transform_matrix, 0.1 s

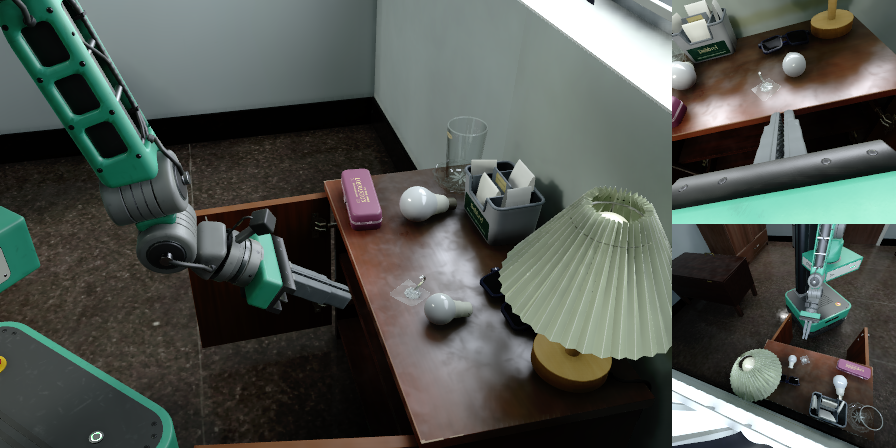R 431 -391 463, 59 -58 -56, -70 -71 0, 5. Camera -162 -774 1110, 67 44 -59, 54 -84 -1
matrix: 0.399 -0.701 0.591 0.431 -0.390 -0.713 -0.583 -0.391 0.830 0.002 -0.558 0.463; gripper: 0.005

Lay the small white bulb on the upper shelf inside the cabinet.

matrix: 0.400 -0.720 0.567 0.435 -0.419 -0.694 -0.585 -0.396 0.815 -0.003 -0.579 0.465; gripper: 0.045
